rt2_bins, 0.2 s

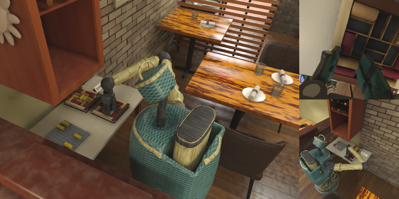R 533 -150 55, 0 0 -100, 10 -99 0, 48. Base. Camera -338 755 1202, 40 -66 -64, -83 -55 5

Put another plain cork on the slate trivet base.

0 128 128 126 128 128 128 166 128 128 128
